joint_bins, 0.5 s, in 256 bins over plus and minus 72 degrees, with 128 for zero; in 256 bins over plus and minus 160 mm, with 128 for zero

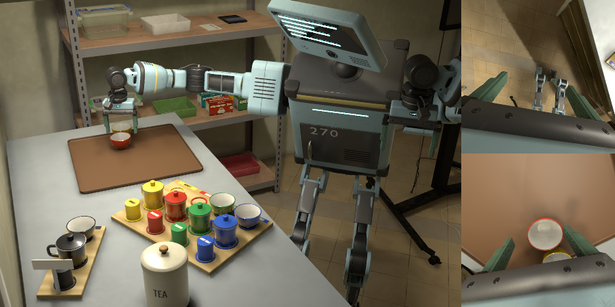R joints -38 63 86 70 77 -99 -66, 143 -806 850, 0 0 -100, 32 -95 0, 94. L joints 149 48 -82 119 -60 105 -104, 391 202 1058, 0 0 -100, 0 -100 0, 110. Torso joints 327. Base. Camera 1640 151 1654, -84 -29 -46, -33 94 0

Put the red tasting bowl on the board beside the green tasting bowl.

128 130 128 120 127 129 122 217 128 128 128 128 128 128 128 255 128 128 128 128
